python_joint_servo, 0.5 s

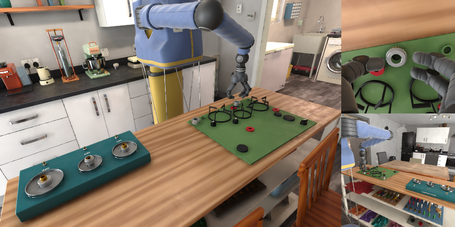R joints 91 3 -112 111 -70 -6 122, 532 148 58, -1 -1 -100, 27 96 -2, 46, tips 0 -35 159, 15 33 160, -15 34 160. Torso joints 831. Base. Camera 1282 -837 584, -76 46 -47, 55 83 -7
arm.servo_j([1.591, 0.054, -1.955, 1.941, -1.218, -0.108, 2.131])
arm.gripper.move(0.046)
arm.move_thumb(0.000, -0.035, 0.159)
arm.move_index(0.015, 0.033, 0.160)
arm.move_middle(-0.015, 0.034, 0.160)
torso.move(0.831)
base.move(0.000, 0.000, 0.000)

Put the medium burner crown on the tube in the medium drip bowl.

arm.servo_j([1.571, 0.053, -1.968, 1.930, -1.206, -0.136, 2.121])
arm.move_index(0.015, 0.034, 0.160)
